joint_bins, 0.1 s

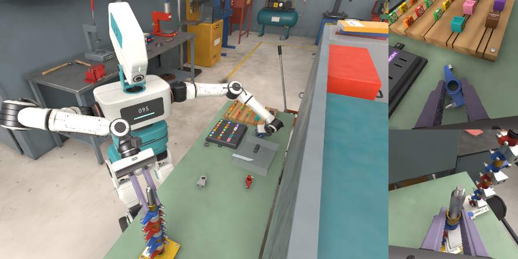R joints 136 38 -123 114 -102 61 79, 568 -166 307, 69 0 -72, 0 -100 0, 26. L joints 86 71 -125 53 -99 89 137, 240 736 20, -61 33 -72, 48 88 0, 31. Torso joints 313. Base. Camera 1020 -304 917, -68 45 -58, 55 83 0

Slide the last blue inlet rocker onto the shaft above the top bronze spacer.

128 128 128 128 128 128 128 101 128 128 128 128 128 128 128 1 128 128 128 128
